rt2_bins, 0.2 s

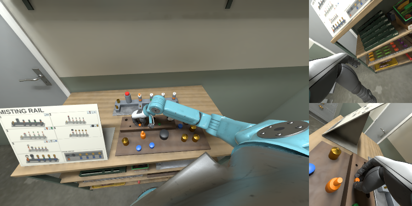R 459 -134 903, 0 0 -100, 77 64 0, 10, tips 15 32 124, 24 57 126, 7 57 125. L 150 400 754, 0 0 -100, -100 0 0, 96, tips 15 12 123, 21 -106 124, 4 -106 125. Base. Head -30 46. Camera 115 -40 1438, 61 -35 -71, -50 -87 0

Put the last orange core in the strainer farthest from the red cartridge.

0 128 128 128 128 128 128 255 129 135 126 128 126 127 128 125 127 128 128 128 128 128 128 0 128 128 128 128 128 128 128 128 128 128 128 128 128 128
